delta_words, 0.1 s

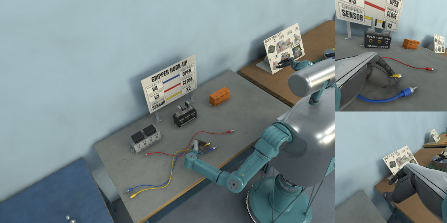R 645 1070 1384, -69 57 44, 54 -1 84, 15, tips 15 26 124, 15 68 125, 6 44 74. L 77 1290 909, 73 57 37, 42 6 -91, 2, tips 18 -34 124, 16 -58 125, 6 -44 73. Base. Camera 1301, -10 72 69, 99 14 0

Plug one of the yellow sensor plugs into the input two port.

R right 0t500500500i500500500m500501500 L right 2 up 10 away 2 tipaway 0 close 2t499485495i503515495m500500497 B500500500
